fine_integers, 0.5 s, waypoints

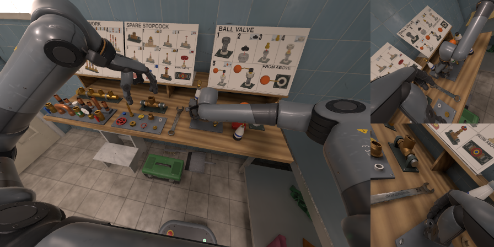R 649 31 26, 0 -2 -100, 90 43 -1, 16, tips 17 29 123, 25 62 125, 6 60 125, -13 40 63. L 463 201 281, -1 0 -100, -83 56 0, 75, tips 17 -1 123, 28 -92 125, 6 -92 125, -13 -40 67. Camera 129 11 515, 68 9 -73, 13 -99 0
64864,3085,2609,16768,26477,-203,1576,1697,2862,12339,2485,6186,12455,560,5990,12485,-1316,4009,6324,46276,20118,28139,14774,-27621,-5,7506,1691,-78,12339,2773,-9230,12482,560,-9238,12457,-1309,-4022,6705

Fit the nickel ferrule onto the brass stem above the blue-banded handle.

64586,2413,10309,16758,26466,-182,88,1757,3428,12228,2482,5900,12394,560,5672,12365,-1317,4062,6050,46260,20144,28173,14772,-27619,-5,7461,1702,-122,12398,2811,-9233,12482,560,-9293,12457,-1349,-4009,6775
